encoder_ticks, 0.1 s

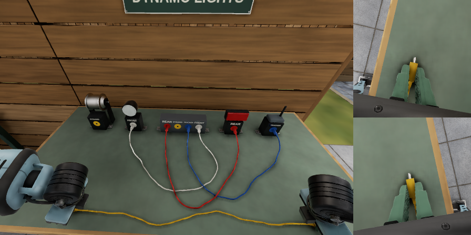R joints 109 72 -122 133 -124 89 -23, 311 -404 15, 1 -42 -91, -100 -2 0, 12. L joints 108 61 -122 134 -120 92 -10, 309 351 15, 1 42 -91, 100 1 1, 11. Torso joints 464. Base. Camera 161 5 540, 76 4 -65, 6 -100 0
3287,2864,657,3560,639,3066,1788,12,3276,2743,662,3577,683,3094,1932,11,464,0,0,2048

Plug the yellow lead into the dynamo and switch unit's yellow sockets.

3293,2867,662,3567,644,3073,1788,0,3284,2746,667,3584,690,3102,1932,0,464,0,0,2048
